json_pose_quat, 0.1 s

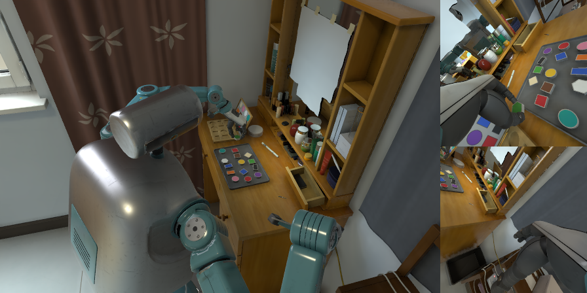R 332 -436 226, 0 0 -100, 100 0 0, 96, tips 15 -12 123, 21 106 124, 4 106 125. L 648 182 59, 0 0 -100, -60 80 0, 11, tips 15 -29 124, 16 -67 125, 7 -44 67. Base. Camera -105 -576 877, 50 58 -64, 76 -65 0
{"right": {"position": [0.332, -0.436, 0.226], "rotation": [0.000, 0.707, 0.707, -0.001], "gripper": 0.096, "thumb": [0.015, -0.012, 0.123], "index": [0.021, 0.106, 0.124], "middle": [0.004, 0.106, 0.125]}, "left": {"position": [0.648, 0.182, 0.059], "rotation": [0.001, -0.316, 0.949, 0.002], "gripper": 0.011, "thumb": [0.015, -0.029, 0.124], "index": [0.016, -0.067, 0.125], "middle": [0.007, -0.044, 0.067]}, "base": [0.000, 0.000, 0.000]}

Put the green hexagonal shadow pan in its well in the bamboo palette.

{"left": {"position": [0.646, 0.237, 0.062], "rotation": [-0.001, -0.380, 0.925, 0.001], "gripper": 0.000, "thumb": [0.016, -0.039, 0.121], "index": [0.017, -0.057, 0.123], "middle": [0.007, -0.044, 0.064]}}
